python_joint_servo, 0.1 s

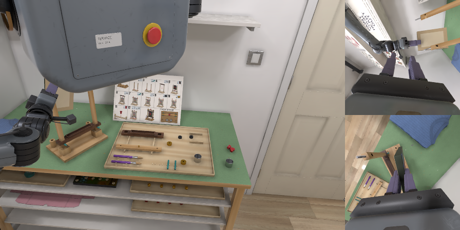R joints 86 6 -105 61 -64 5 -125, 588 5 1161, 8 17 -98, 99 4 9, 15. L joints -6 50 -76 127 53 9 72, 322 84 1229, 87 -48 10, 32 40 -86, 36. Torso joints 784. Base. Camera -492 219 1593, 65 -55 -52, -62 -78 5
right.servo_j([1.500, 0.097, -1.830, 1.069, -1.112, 0.091, -2.190])
right.gripper.move(0.015)
left.servo_j([-0.108, 0.865, -1.325, 2.224, 0.931, 0.165, 1.263])
left.gripper.move(0.036)
torso.move(0.784)
base.move(0.000, 0.000, 0.000)

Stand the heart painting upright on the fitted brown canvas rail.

right.servo_j([1.486, -0.010, -1.919, 0.932, -1.150, 0.152, -2.308])
right.gripper.move(0.000)
left.servo_j([-0.108, 0.865, -1.325, 2.224, 0.930, 0.165, 1.263])
